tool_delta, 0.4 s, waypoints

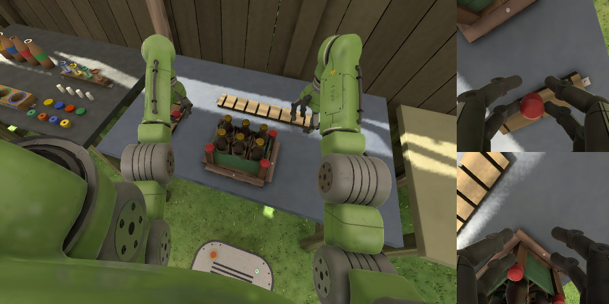R 267 530 446, 0 100 0, 45 0 -89, 46, tips 18 -31 147, 18 31 147, -18 31 147, -18 -31 147. L -189 561 502, 0 100 0, -75 0 -66, 27, tips 19 21 146, 18 -21 147, -18 -22 147, -18 22 147. Base. Camera 700, 0 85 52, 100 0 0

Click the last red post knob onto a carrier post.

R500500500500500500499t500500500i500500500m500500500r500500500 L509488500500500536501t500499500i500500500m500504499r500496499 B500500500
